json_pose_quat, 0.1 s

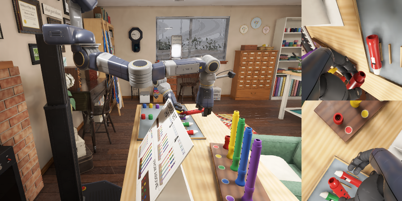R 626 -360 201, 25 73 -64, -21 -60 -77, 53, tips 16 12 124, 23 81 125, 6 81 125, -10 41 66, -22 39 60. L 570 -245 130, 82 -24 -52, 52 71 48, 17, tips 16 -30 125, 24 -62 126, 7 -63 125, -10 -43 56, -22 -42 51. Base. Camera 128 -1125 496, 26 92 -29, 96 -27 -1
{"right": {"position": [0.626, -0.360, 0.201], "rotation": [0.419, -0.892, 0.152, -0.069], "gripper": 0.053, "thumb": [0.016, 0.012, 0.124], "index": [0.023, 0.081, 0.125], "middle": [0.006, 0.081, 0.125], "ring": [-0.010, 0.041, 0.066], "little": [-0.022, 0.039, 0.060]}, "left": {"position": [0.570, -0.245, 0.130], "rotation": [0.484, 0.376, 0.787, 0.076], "gripper": 0.017, "thumb": [0.016, -0.030, 0.125], "index": [0.024, -0.062, 0.126], "middle": [0.007, -0.063, 0.125], "ring": [-0.010, -0.043, 0.056], "little": [-0.022, -0.042, 0.051]}, "base": [0.000, 0.000, 0.000]}

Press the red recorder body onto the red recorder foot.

{"right": {"position": [0.626, -0.356, 0.197], "rotation": [0.424, -0.891, 0.153, -0.064], "thumb": [0.016, 0.013, 0.124], "ring": [-0.010, 0.041, 0.065], "little": [-0.021, 0.039, 0.060]}, "left": {"position": [0.569, -0.246, 0.131], "gripper": 0.002, "thumb": [0.019, -0.054, 0.116], "index": [0.022, -0.049, 0.121], "middle": [0.006, -0.053, 0.121], "ring": [-0.011, -0.043, 0.056], "little": [-0.021, -0.042, 0.051]}}
